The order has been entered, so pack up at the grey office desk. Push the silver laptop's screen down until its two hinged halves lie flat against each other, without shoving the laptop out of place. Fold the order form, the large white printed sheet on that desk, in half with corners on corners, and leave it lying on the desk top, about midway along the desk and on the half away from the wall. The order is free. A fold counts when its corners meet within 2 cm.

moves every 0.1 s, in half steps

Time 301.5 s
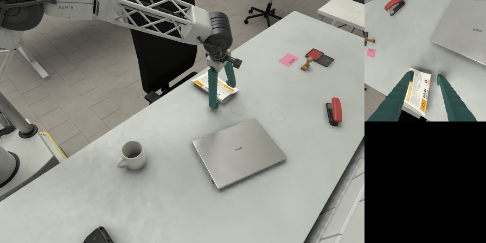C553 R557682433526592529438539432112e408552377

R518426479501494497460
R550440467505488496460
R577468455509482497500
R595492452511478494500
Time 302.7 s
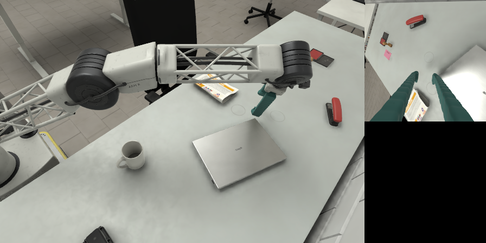C553 R596674412520586548466552421066e446597358

hold
hold
hold
R485486523
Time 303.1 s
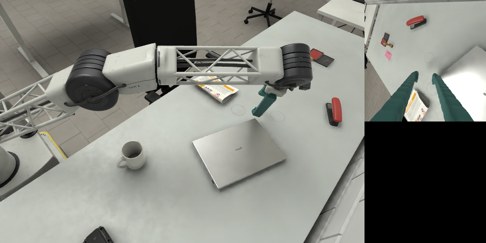C553 R596674412520585548466552422066e446597357

R468474546
R448468568497492497500
R444476574490482495510
R450486572485474495500
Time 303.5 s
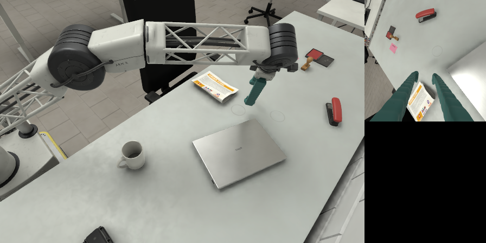C553 R587669424519586548472552419066e439585364

R459496557483468494500
R466508547482466492500
R467506544484464491500
R467506544482464492500
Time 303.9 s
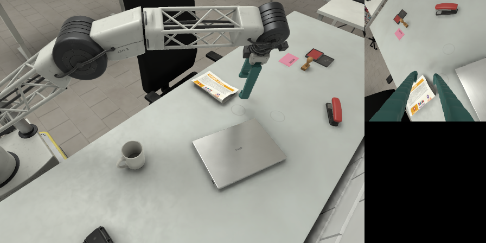C553 R579670436514591540499541409076e437585373

R469510543483466494500
R468506546483466494500
R469508543482466492500
R467508544482466492500
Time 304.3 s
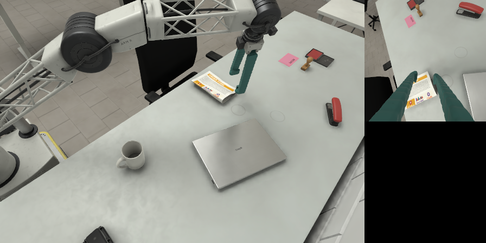C553 R573672446511594531524528407076e437587384

R467504544484466491500
R469506543484466491500
R469506543482466492500
R469508543482466492500
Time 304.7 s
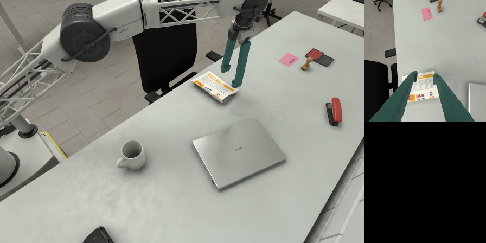C553 R566673455510597522548515413076e433585393

R469508543482466492500
R469508539484468491500
R473514537485472493500
R480522527490480495500
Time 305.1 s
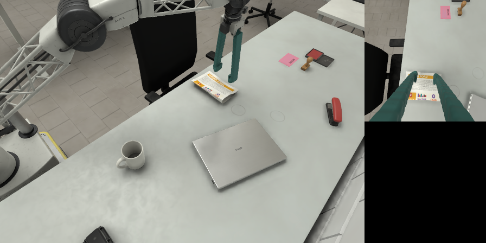C553 R561676463512598514566503425076e429583403

R487532517492486496500
R494536507
R497538503
R499534498
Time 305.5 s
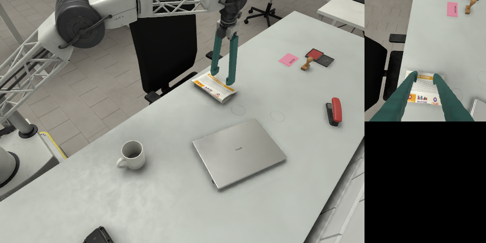C553 R560684464512599512569500428076e427582405

R497526499
R500520500
R500520500
R500518500
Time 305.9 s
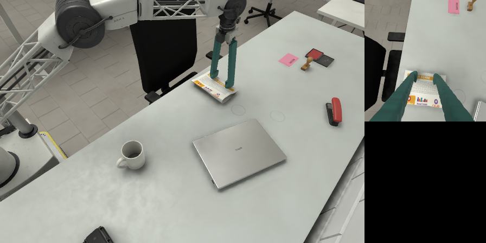C553 R560689465512599512569500428076e427582405

R499514498
R499512498
R497510499
R498506501
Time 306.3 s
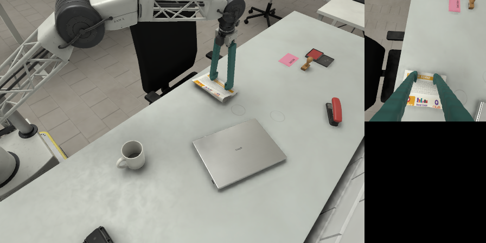C553 R559691464512599512569500428076e427582405

R500504500
hold
hold
hold
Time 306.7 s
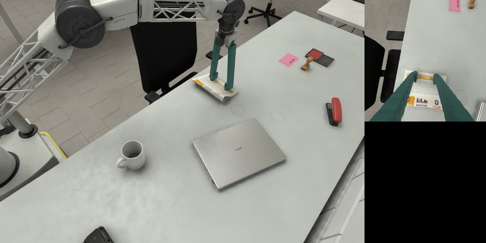C553 R560692464512599512569500428076e427582405

hold
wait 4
R498500501
R497502499
hold
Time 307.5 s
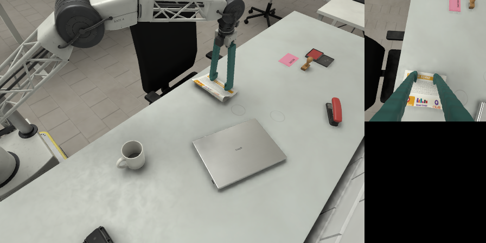C553 R559692464512599512569500428076e427581405

R497500497
R496500495
R493500494
R493500494
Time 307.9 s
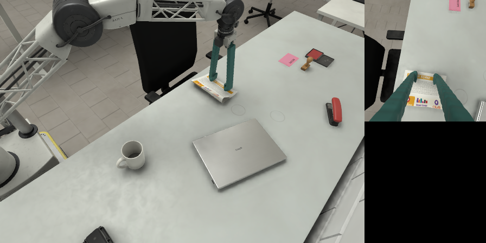C553 R559692464512599512569500428076e426580405

R493500494
R493500492
R490500491
R490500491
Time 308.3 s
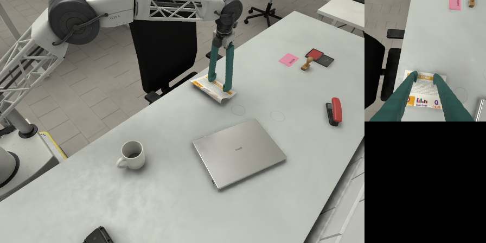C553 R557692462512599512569500428076e424578404

R490500491
R490500491
R490500491
R491500493
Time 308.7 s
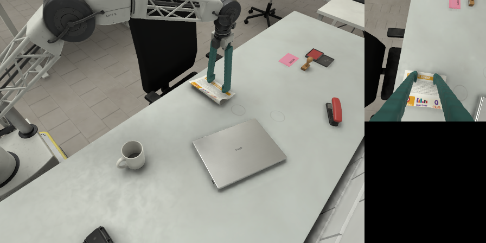C553 R555692460512598512569500428076e423575402

R490500491
R493500492
R493500492
R493500494
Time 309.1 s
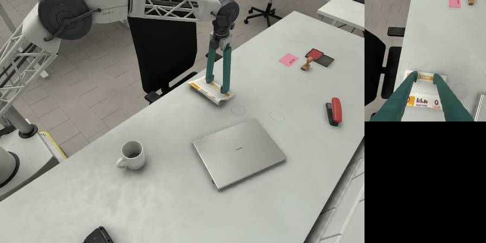C553 R554692459512598512569500428076e421572401

R493500494
hold
hold
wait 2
R501500502
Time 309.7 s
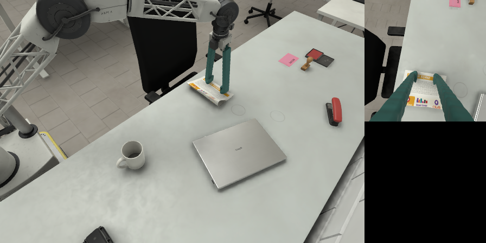C553 R553692458512599512569500428076e420572401

R503500503
R507500506
R510500509
R512500510
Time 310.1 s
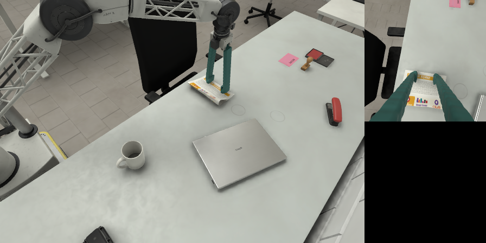C553 R554692460512599512569500428076e422574402

R513500512
R514500514
R514500516
R516500515
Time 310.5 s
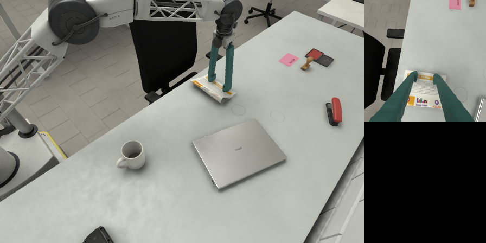C553 R557692462512599512569500428076e425578404

R514500516
R514500516
R514500516
R516500513
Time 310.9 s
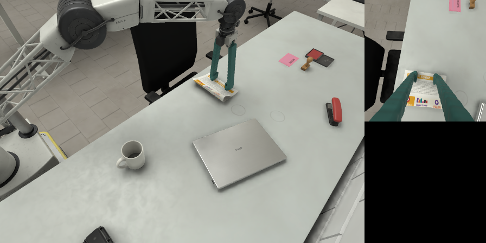C553 R560692466512599512569500428076e428584406

R513500512
R510500509
R507500508
R506500504
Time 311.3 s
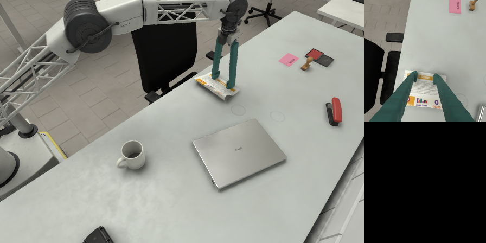C553 R563692468512599512569500428076e430588408

hold
R502498499
R500496500
R500492500
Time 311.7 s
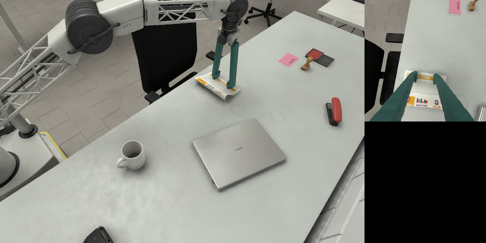C553 R563692468512599512569500428076e431589408

R500490500
R500488500
R500486500
R499482498
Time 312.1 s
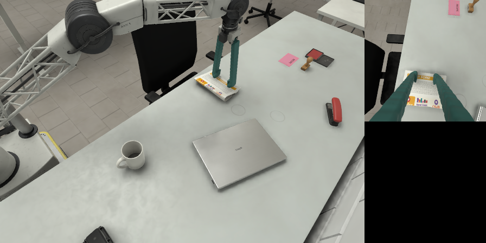C553 R563689468512599512569500428076e431588408

R499480498
R499474498
R500466500
R500460500
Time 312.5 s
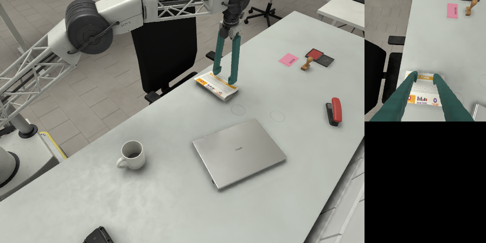C553 R563685468512598512569500428076e431589408

R498458501
R500456500
R499460498
R499476498
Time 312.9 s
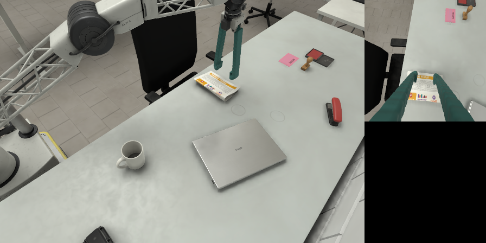C553 R563675468513598512569500428076e431590408

hold
hold
hold
hold
R497498497503506501460
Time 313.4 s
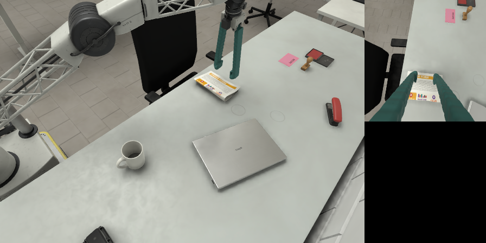C553 R563675468512599512569500428076e432591408

R494498496505516502460
R493494492508524504460
R493496492508530504460
R492494490510534505466
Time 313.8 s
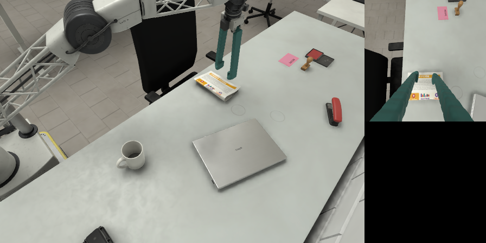C553 R562675467512598514557505418059e430586406

R490494491510536505500
R491496488510538505500
R490496489510536505500
R489496487510536505500
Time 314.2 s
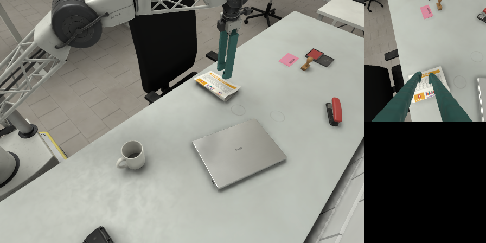C553 R560674465513597518533513407034e426578401

R491496488510536505500
R491494488510536503500
R492496490510536505500
R488492491510536505500
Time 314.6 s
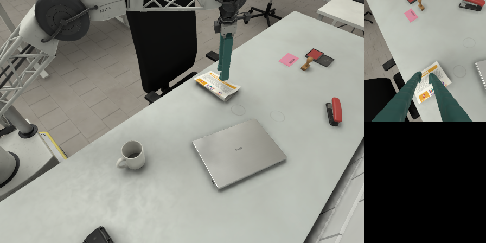C553 R559673463515596522507521402034e421570397

R490498489510536505500
R490494489510536503500
R491496488510536505500
R492496490510536505500
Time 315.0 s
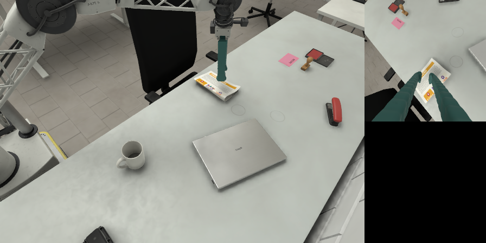C553 R557673461518595524481528406034e415563394

R491496488510536505500
R491496488510536505500
R491496488508538505500
R491500488508538505500
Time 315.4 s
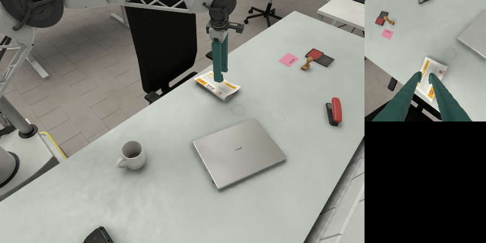C553 R555673458522594526456533417034e411558391

R490500491508536505500
R491506488507532506500
R490514491503528508500
R493522494498518507500
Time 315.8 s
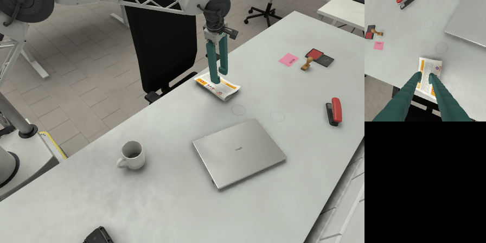C553 R553674456524594525438535430034e407554390

R494528496495508508500
R496532495493502509500
R495526493492500507500
R493520492493500505500
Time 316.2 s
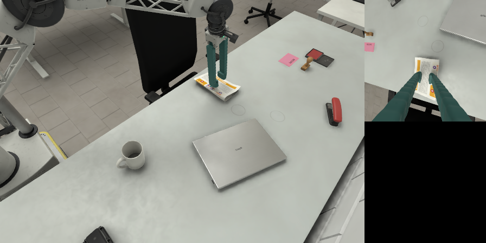C553 R552680455519596520432528432034e411559393

R491520493495500504500
R491520493495500504500
R491518493495500504500
R491516493495500504500
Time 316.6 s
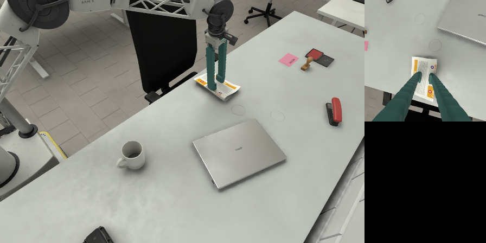C553 R551684454517597517431524432034e413561394

R493516492497500503500
R493514492497500503500
R493514492496500506500
R493514494494500507500
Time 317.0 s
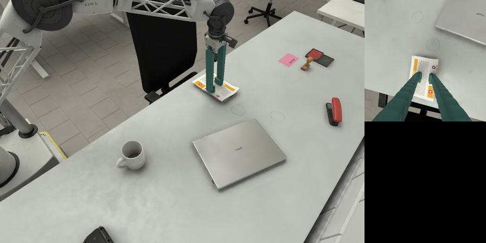C553 R549688452514598515430520431034e414563395

R493514494494500507500
R492510495493500505500
R493510494494500507500
R494508496491500510500
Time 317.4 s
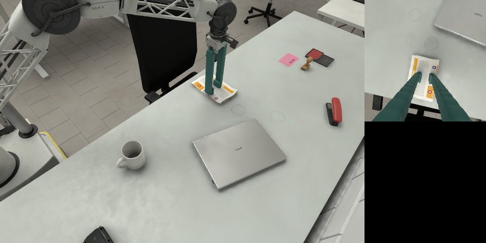C553 R548690451510599510430514430034e417567397

R499510496486500514500
R500510500486500514500
R499508498488500513500
R497504499492500507500
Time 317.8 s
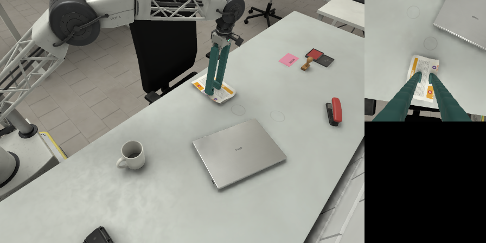C553 R548692451501600502429502430034e426580403

hold
hold
hold
hold
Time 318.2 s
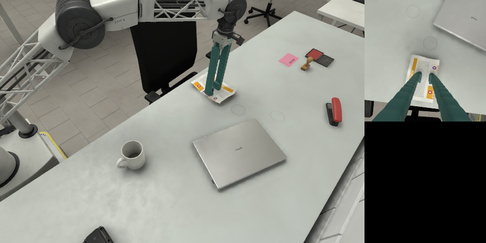C553 R547692451500600500429500430034e427582404

R500500500
hold
hold
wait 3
R499500498501500502504
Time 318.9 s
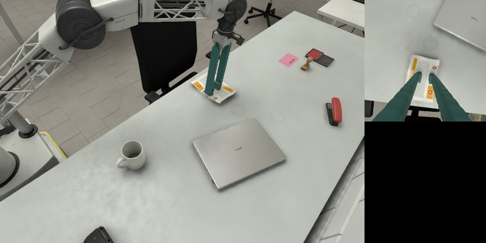C553 R547692451500600500429500430034e427582405

R497498499499500503500
R497498497495500504511
R494498496495500504500
R495500493497500503517
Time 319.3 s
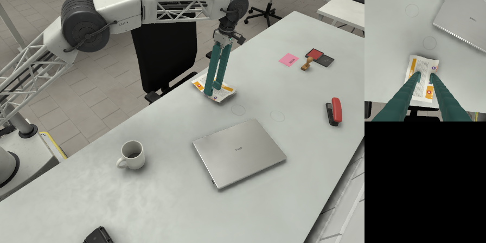C553 R547692450497600498429497430047e429585406

R493498492
R493500494498500501508
R493500492500500500500
R493500494500500500507
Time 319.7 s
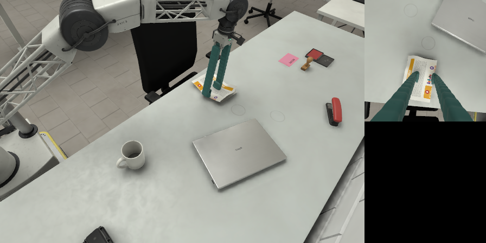C553 R545692449497600498429496430062e429584405

R493498492502500499500
R494502496
R496500495503500497500
R497502499503500497500
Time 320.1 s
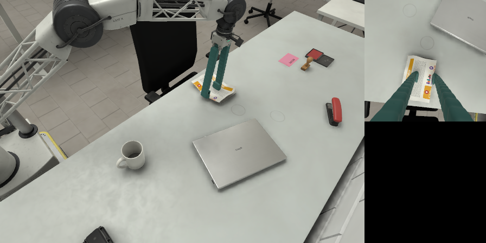C553 R545692448499600499429498430065e426580403

R497502499503500497500
R500504500503500497500
hold
R500500500
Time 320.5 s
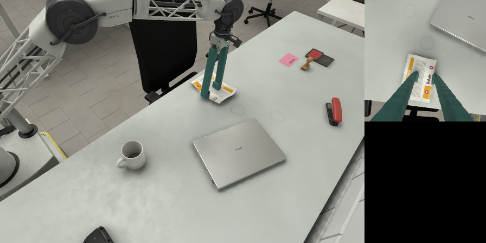C553 R545692448500600501429501430065e424576402

hold
hold
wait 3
R499500498500500500497
R497500497500500500493
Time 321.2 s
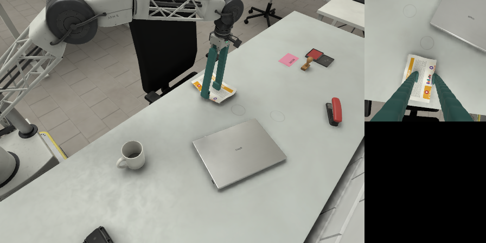C553 R545692448500600501429501430065e424576402

R496500495
R496500495500500500490
R496500495
R497500497500500500495
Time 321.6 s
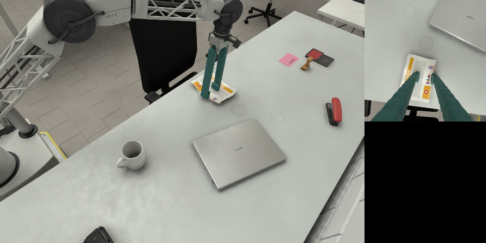C553 R544692447501600501429501430055e423575401

R496500495
R494500496500500500495
hold
R497498497
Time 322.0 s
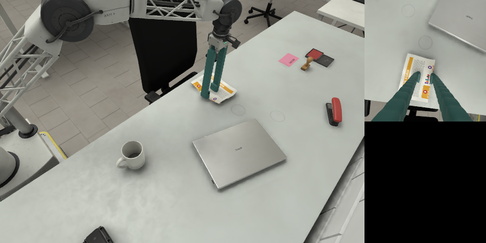C553 R543692446501600501429501430046e422574401

hold
hold
hold
hold
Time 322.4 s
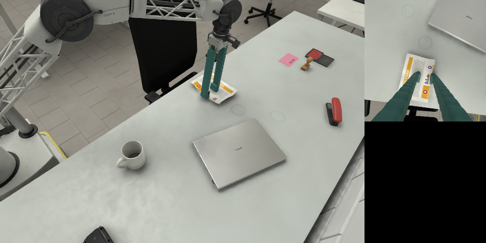C553 R543692446501600501429501430046e422574401

hold
hold
hold
hold
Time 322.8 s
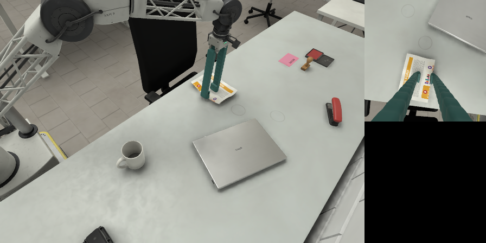C553 R543692446501600501429501430046e422574401

R500500500502500499503
R500498500503500497508
R503498501503500497500
R503498503501500497514
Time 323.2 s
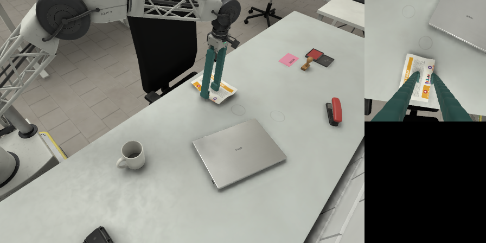C553 R543692446502600502429503430052e421572400

R506502504
R504498505500500500504
R504500505
R503500503499500503500
